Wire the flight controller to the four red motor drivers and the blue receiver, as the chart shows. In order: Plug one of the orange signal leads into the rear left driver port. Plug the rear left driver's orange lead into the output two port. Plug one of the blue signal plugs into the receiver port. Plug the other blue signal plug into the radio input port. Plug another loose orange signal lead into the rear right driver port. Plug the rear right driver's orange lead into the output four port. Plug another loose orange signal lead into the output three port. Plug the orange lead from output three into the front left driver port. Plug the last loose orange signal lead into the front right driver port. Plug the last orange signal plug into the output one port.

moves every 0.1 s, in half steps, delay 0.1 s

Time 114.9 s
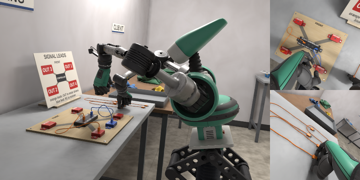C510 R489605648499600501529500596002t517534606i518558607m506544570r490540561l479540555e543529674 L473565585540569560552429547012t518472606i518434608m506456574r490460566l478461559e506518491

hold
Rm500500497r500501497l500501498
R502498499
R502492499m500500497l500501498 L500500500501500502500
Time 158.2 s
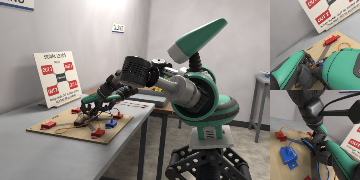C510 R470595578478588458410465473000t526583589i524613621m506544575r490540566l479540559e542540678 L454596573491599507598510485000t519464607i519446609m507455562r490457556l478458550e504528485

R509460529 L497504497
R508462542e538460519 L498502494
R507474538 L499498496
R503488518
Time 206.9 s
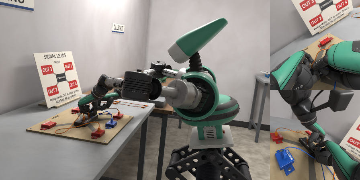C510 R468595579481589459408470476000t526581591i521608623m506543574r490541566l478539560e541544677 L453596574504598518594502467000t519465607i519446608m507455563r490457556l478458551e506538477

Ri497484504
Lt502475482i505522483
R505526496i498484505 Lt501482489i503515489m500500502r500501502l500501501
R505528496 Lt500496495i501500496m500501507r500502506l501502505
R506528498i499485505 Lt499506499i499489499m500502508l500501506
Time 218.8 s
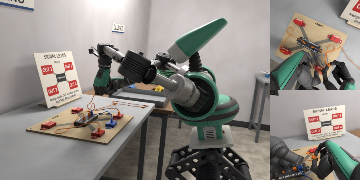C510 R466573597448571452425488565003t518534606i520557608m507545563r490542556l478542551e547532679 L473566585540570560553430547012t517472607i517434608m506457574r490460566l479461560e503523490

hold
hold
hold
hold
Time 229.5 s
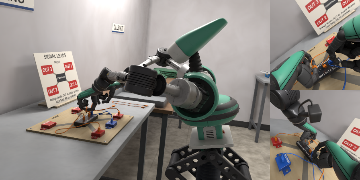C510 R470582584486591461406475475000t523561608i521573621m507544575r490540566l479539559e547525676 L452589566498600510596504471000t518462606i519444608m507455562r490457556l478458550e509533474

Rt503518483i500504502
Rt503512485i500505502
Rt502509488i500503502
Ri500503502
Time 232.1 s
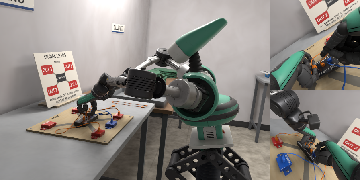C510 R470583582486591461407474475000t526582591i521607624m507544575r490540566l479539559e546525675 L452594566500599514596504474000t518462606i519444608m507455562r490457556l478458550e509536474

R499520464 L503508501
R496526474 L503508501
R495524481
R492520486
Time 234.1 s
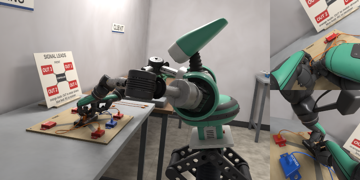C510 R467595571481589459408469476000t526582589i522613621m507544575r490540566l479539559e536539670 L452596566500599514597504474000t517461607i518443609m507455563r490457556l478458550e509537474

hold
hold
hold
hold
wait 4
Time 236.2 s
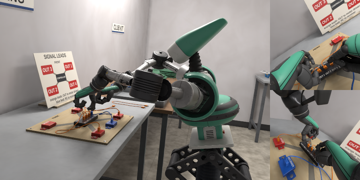C510 R468585578485591461407474475000t526581591i518603625m507544575r490540566l479539559e541529672 L451583557499599514597504474012t518472606i518434607m506456574r490460567l479461559e514536469

R512442564e559468535 L494454468
R511448554e551474527 L496474484
R508460538
R505478517
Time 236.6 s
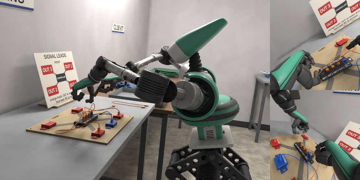C510 R471573590485591461407474475000t526581591i518603625m507544575r490540566l479539559e553522679 L449575552499599514597504474012t518472606i518434607m506456574r490460566l479461559e518536465

hold
hold
hold
hold
B502504500
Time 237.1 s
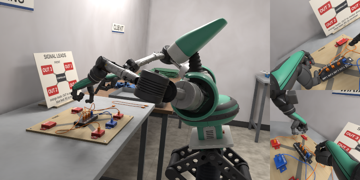C510 R471572591485591461407474475000t526581591i518603625m507544575r490540566l479539559e555521681 L449575552500599514597504474012t518472606i518434607m506456574r490460566l479461559e518536465

B508515500
B515529500
R493504492 B520539500
B521541500
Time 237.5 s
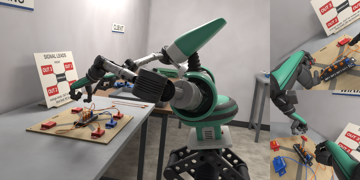C510 R468571588485590460407473475000t526581591i518603625m507544575r490540566l479539559e551521676 L446574548499599513597504474012t518472606i518434607m506456574r490460566l479461559e513535460

B518534500
B511519499
hold
hold
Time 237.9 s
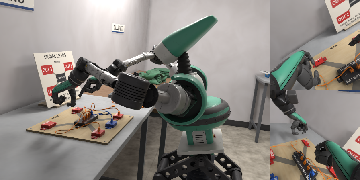C510 R455572573486591461407475474000t526581591i518603625m507544575r490540566l479539559e540521664 L433576534500599514597504474012t518472606i518434607m506456574r490460566l479461559e502536448

hold
hold
hold
hold
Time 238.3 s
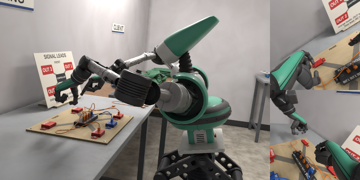C510 R457572576485591461407474475000t526581591i518603625m507544575r490540566l479539559e540521664 L435575536499599514597504474012t518472606i518434607m506456574r490460566l479461559e502535449

hold
hold
hold
hold
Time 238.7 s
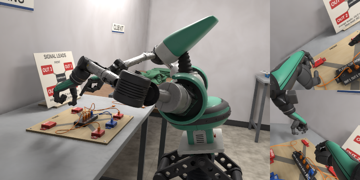C510 R456572575485591461407474475000t526581591i518603625m507544575r490540566l479539559e540521664 L434575536500599514597504474012t518472606i518434607m506456574r490460566l479461559e502536449

R503502514502502499500t496476512i497492500 L503498503501496497500
R508504531503506497500t491447516i497486499 L508494510502492493500
R517506558505512496500t492450514i498487495 L514490520503484486500
R522510577508518493500i500488488 L517488528505478481500
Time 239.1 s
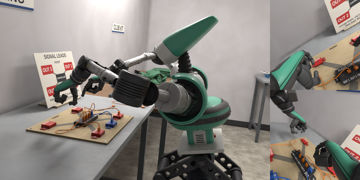C510 R457572578485591462406475476000t522560601i515594625m507544575r490540566l479539559e542521666 L435575536501599514597502477012t518472606i518434607m506456574r490460566l479461559e502535449

R525512591510520492500i501488484e555508530 L521488532506474478500
R526514593511520489500i501490488 L521488532506474478500
R527514595511520489500i502490494 L521486532506474478500
R527514595512520491500i501491499e556536532 L523486532508474476500
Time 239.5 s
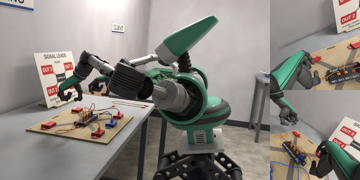C510 R462575597486594470402482488018t517527607i516577609m507544575r490540566l479539559e553524673 L440572543513597520599487494012t518472606i518434607m506456574r490460566l479461559e497531455

R527514595512520491500i501495500e555542530 L523488532508474476500
R526514597512520491500i500495500e552536522 L523488532506472476500
R526514597511520489500t499498499i500498499 L521486531506472478500
R527514595511520489500t500505497i501491496m500500497r500501498l500500499e547536516 L523486532508474477500
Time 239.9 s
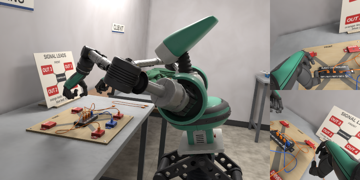C510 R467578618488597479401488502014t517528607i517569608m507544575r490540566l479539559e565532679 L445570550525592529594470513012t518472606i518434607m506456574r490460566l479461559e494527462

R527514595512522491500t500499499i500498499m500500499r500501500l500500501e544540513 L523490532508474476500
R525514596512522491500t501506498i501494498m500500498r500500499l500500499 L523490530506474476500
R522516594512520491500t500498501i499503502m500500502r500500501l500500501 L523488530506474476500
R522520588512520491500 L523488532508474477500
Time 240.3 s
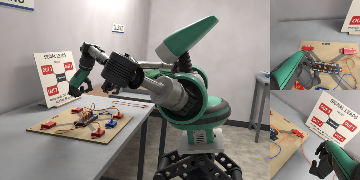C510 R473582639492599488402494517010t517529605i518563606m507544573r490541565l479539559e576540682 L450567557534585540584454529012t518472606i518434607m506456574r490460566l479461559e491524467

R520530572512520491500t500497502i499504502r500500501 L525488531508474477500e494486524
R514542551510518492500 L523490530508472476500
R507542528508514493500 L520496524506474478500
R502534510505510496500 L516502519507478480500
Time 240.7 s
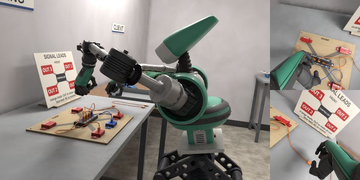C510 R477588655497600496405499530012t517528606i517566608m507544575r490540566l479539560e580545682 L455564565538577551567438542012t518472606i518434607m506456574r490460566l479461559e490522472

R500520500 L509506512505482485500
L504508505504488488500
L503506501
hold
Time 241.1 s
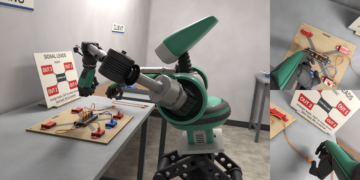C510 R477593656499600498406500535012t517528607i517566608m507544575r490540566l479539560e580545682 L458565568540570559553430547012t518472606i518434607m506456574r490460566l479461559e488523474

hold
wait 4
R499498498
hold
hold
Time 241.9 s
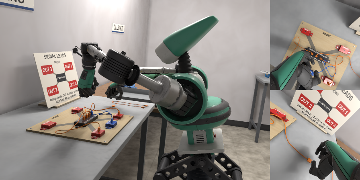C510 R477593656499600498406500535012t517528607i517566608m507544575r490540566l479539560e579545682 L458565568540569560552429547012t518472606i518434607m506456574r490460566l479461559e488523473

hold
R503512501502502499500
R503524501502504499500
R504538500501506497500
R504544500499506498500
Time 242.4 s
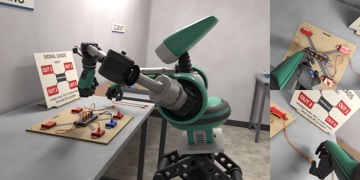C510 R477596656499600499407500536012t517528607i517566608m507544575r490540566l479539560e579545682 L458565568540569560552429547012t518472606i518434607m506456574r490460566l479461559e488523473

R503540501500504500500
R501530502
R502520499
R500510500
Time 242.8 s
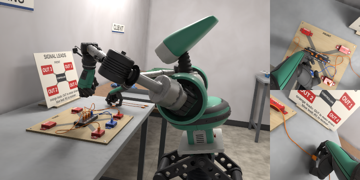C510 R478604656500600499408500539012t517528607i517566608m507544575r490540566l479539560e578546683 L458565568540569560552429547012t518472606i518434607m506456574r490460566l479461559e488523473

R502508499
hold
hold
Rt500505500i500496501
hold
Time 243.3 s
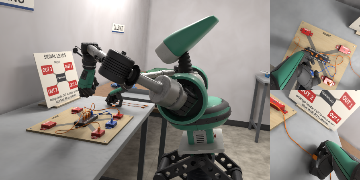C510 R478604656499600499408500539012t517528606i517566607m507544575r490540566l479539560e578547683 L458565568540569560552429547012t518472606i518434607m506456574r490460566l479461559e488523473

Ri500496501
Ri500496500
Ri500496501 L500500500
Rt500501501i500496501
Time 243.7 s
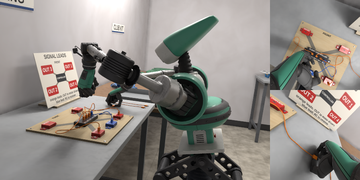C510 R478604656499600499408499539006t517533606i518562607m507544575r490540566l479539560e578547683 L458565568540569560552429547012t518472606i518434607m506456574r490460566l479461559e488523473

Rt500502500i500496501
Rt500503500i500496500
Rt500500499i500499500
Rt501502498i501497498m500500498r500500498l500500498
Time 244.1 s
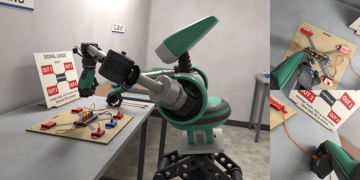C510 R477604656499600499408499539003t517534606i518559607m507544575r490540566l479539560e578547683 L458565568540569560552429547012t518472606i518434607m506456574r490460566l479461559e488523473

Rt501505497i501494497m500500497r500500497l501500497
Rt501507497m500500497
Ri501494498m500500497r500500497l501501497
Rm500500497r500500497
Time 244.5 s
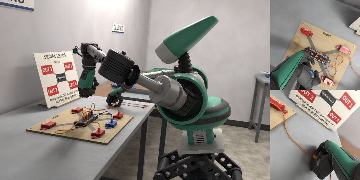C510 R478604656499600499408499539002t518534605i518559606m507544572r490540563l479539557e578547683 L458565568540569560552429547012t518472606i518434607m506456574r490460566l479461559e488523473

Ri501493498m500500497l500500498
Rm500500497r500500497l500500498
hold
R502504499m500500497r500501497l500501498
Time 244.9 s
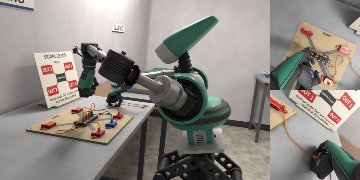C510 R478604656499600499408499539002t518534606i518559607m507544568r490540560l479540554e578547683 L458565568540569560552429547012t518472606i518434607m506456574r490460566l479461559e488523473

R502502499
R502496499m500500497r499501498l500501498
R502488499 L501500502
R500474494498500501500 L501498502498498501500
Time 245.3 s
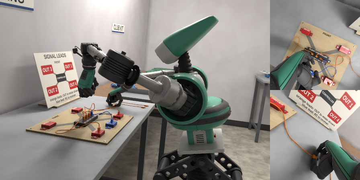C510 R478604656500600499408500539002t518534606i518558607m507544565r490541557l478541552e578547683 L458566568540569560552429547012t518472606i518434607m506456574r490460566l479461559e488523473

R494460481495502504500t500507497m500501498r500501499l500501499
R487448462490504508500
R482440443485506512500
R476438430482508516500
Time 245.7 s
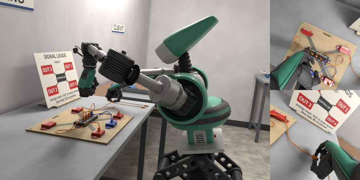C510 R476595650495600494409498541002t517534606i518558608m507545563r490542556l478542551e577545682 L458565568539570560552430548012t518472606i518434607m506456574r490460566l479461559e488523474

R473438422479510517500
R473446416479508517500
R472456412480508519500
R470468409480508519500
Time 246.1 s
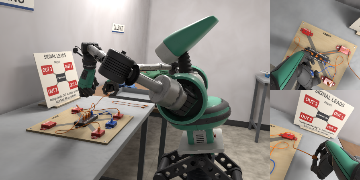C510 R470583633482596480412494547002t517534606i518558608m507545562r490542556l478542551e571540681 L458565568539570560552430548012t518472606i518434607m506456574r490460566l479461559e488523474

R471480404477508518500e441474482
R467486401477510518500e436470480
R467486401478510520500e429474472
R469486400480508519500
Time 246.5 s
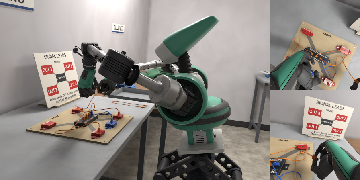C510 R463578612468589467417490554002t517534606i518558608m507545562r490542556l478542551e558534678 L458565568539570560552430548012t518472606i518434607m506456574r490460566l479461559e488523474

R469488400480508519500
R468486403480508519500
R469488407479508517500t501507497i501492496r500501500e426492454
R475490422482508514500
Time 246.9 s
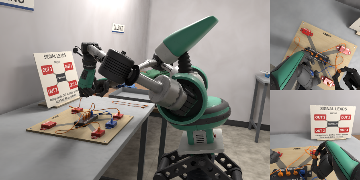C510 R455575590455578457421488561002t517534606i518558608m507545562r490542556l478542551e541531670 L458565568539570560552430548012t518472606i518434607m506456574r490460566l479461559e488523474

R484492444487506511500
R491494467492502507500
hold
hold
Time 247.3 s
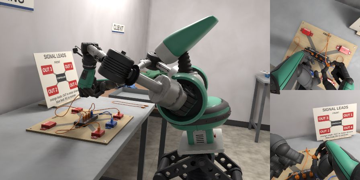C510 R452573579449571452424488564003t517534606i518558608m507545562r490543556l478542551e531531662 L458565568539570560552430548012t518472606i518434607m506456574r490460566l479461559e488523474

hold
hold
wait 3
L498506512503498501500
L494512524507496502500
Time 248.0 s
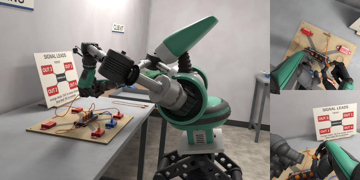C510 R452573580449571452424488564003t517534606i518558608m507545562r490543556l478542551e531531662 L458565568539570560552430548012t518472606i518434607m506456574r490460566l479461559e488523474

L491520536509492501500
L487522544509490501500
L487522544
L491516536503496501500
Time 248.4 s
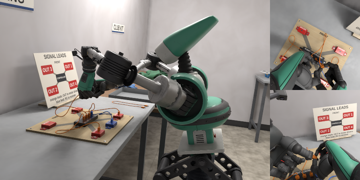C510 R452573580449571452424488564003t517534606i518558608m507545562r490543556l478542551e531531662 L456569575536567565550427547012t518472606i518434607m506456574r490460566l479461559e486525477

L497512525
L501508514
Le501494504
hold
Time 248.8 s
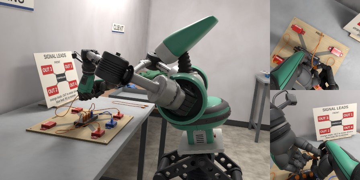C510 R452573580449571452424488564003t517534606i518558608m507545562r490543556l478542551e531531662 L455572581535566567550427547012t518472606i518434607m506456574r490460566l479461559e484525482

hold
hold
L500500500t500497500i500502501
L501502502t500495500i500504501
Li500505500
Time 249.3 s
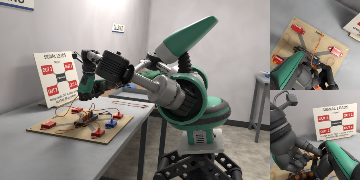C510 R452573580449571452424488564003t517534606i518558608m507545562r490543556l478542551e531531662 L455572581534566567550427547012t518472606i518434607m506456574r490460566l479461559e484525482

Li501505500
Li501505500
Lt500499500i501505500
Lt500498500i500505500
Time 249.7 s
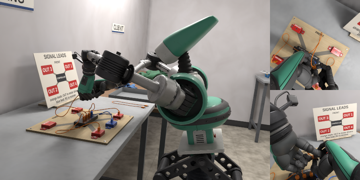C510 R452573580449571452424488564003t517534606i518558608m507545562r490543556l478542551e531531662 L455573582535566567550427547004t518467606i518440608m506456574r490460566l479461559e484525482

Lt500497500i500505500
Lt500497500i500500499
Lt500497500i500499499
Lt500498498i501505497
